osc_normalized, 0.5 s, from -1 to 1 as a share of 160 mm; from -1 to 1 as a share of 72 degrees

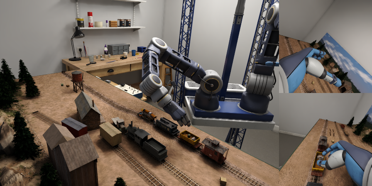R 544 -316 102, -26 52 -81, 89 45 0, 10, tips 13 23 105, 13 56 105, 5 37 62, -8 34 55. L 584 -34 358, 31 -95 5, -95 -30 9, 81, tips 13 10 103, 18 -89 104, 3 -89 105, -11 -90 102. Camera 1230 -466 505, -92 -7 -38, -8 100 3

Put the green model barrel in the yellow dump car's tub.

[-0.241, -0.245, 0.397, 0.000, 0.000, 0.000, 0.08, 0.000, -0.050, 0.000, 0.000, 0.050, 0.000, 0.000, 0.000, 0.000, 0.000, 0.000, 0.000, -0.001, 0.002, 0.001, 0.000, 0.000, 0.000, -1.00, 0.000, 0.000, 0.000, 0.000, 0.000, 0.000, 0.000, 0.000, 0.000, 0.000, 0.000, 0.000]
